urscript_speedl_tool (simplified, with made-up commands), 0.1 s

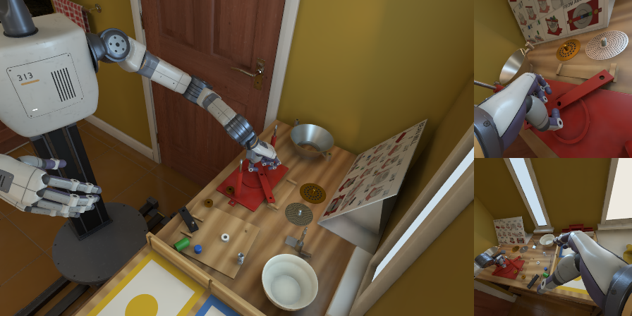R -272 459 404, 52 62 59, 77 -5 -63, 96, tips 15 -12 123, 21 106 124, 4 106 125, -13 107 122, -28 104 102. L 155 807 789, 0 100 0, -98 0 -21, 21, tips 16 -22 106, 17 -72 108, 6 -43 74, -10 -40 66, -21 -39 60. Base. Camera 1686, 5 69 72, 100 -8 0

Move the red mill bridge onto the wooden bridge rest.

right: speedl(in_tool([0.000, 0.000, 0.000, 0.00, 0.00, 0.00]), a=5)
right: rq_move(0)
right: set_thumb([0.000, 0.000, 0.000])
right: set_index([0.000, 0.000, 0.000])
right: set_middle([0.000, 0.000, 0.000])
right: set_ring([0.000, 0.000, 0.000])
right: set_little([0.000, 0.000, 0.000])
left: speedl(in_tool([0.002, -0.002, 0.067, 0.05, 0.00, -0.05]), a=5)
left: rq_move(202)
left: set_thumb([0.000, -0.021, 0.000])
left: set_index([0.000, 0.021, 0.000])
left: set_middle([0.000, 0.000, 0.000])
left: set_ring([0.000, 0.000, 0.000])
left: set_little([0.000, 0.000, 0.000])
set_base([0.000, 0.000, 0.00])
